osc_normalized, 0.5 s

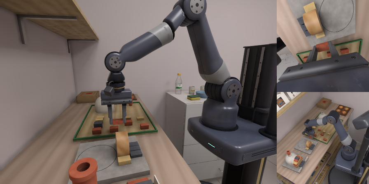R 536 -25 112, 0 -1 -100, 100 -8 0, 39. Base. Camera 592 465 335, -27 -94 -22, -96 28 -1

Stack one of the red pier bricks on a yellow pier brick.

[-0.008, 0.679, 0.022, 0.000, 0.000, 0.035, 0.39, 0.000, 0.000, 0.000]
